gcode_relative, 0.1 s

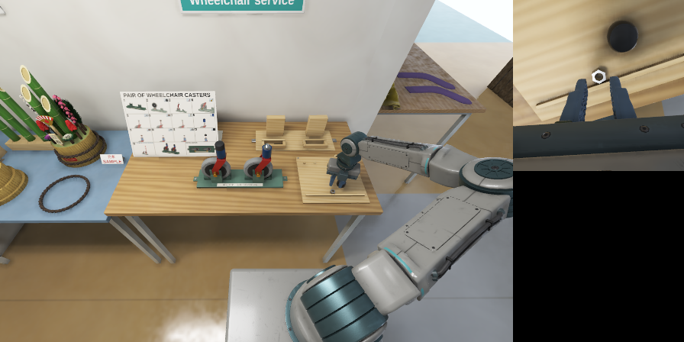R 533 -176 56, 0 0 -100, -27 -96 0, 26. Base. Head 0 51. Camera -1 150 798, 63 0 -78, 0 -100 0

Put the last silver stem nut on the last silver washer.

G91 G1 X-0.1 Y-0.3 Z-11.8 A0.0 B0.0 C0.3 S26.2
